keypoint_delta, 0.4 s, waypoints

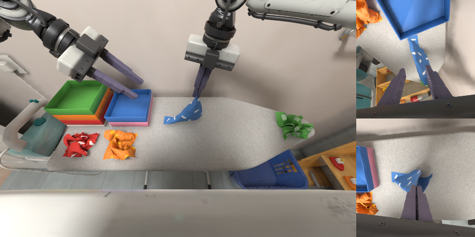R 66 295 319, -14 99 -1, 97 14 -21, 2. L -135 253 298, 66 75 0, 17 -15 97, 49. Base. Head 0 55. Camera 1344, 0 82 57, 100 0 0

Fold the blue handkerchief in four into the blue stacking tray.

R510461494495499504482499496 L499500500502497500506494499 B500500500 E500500
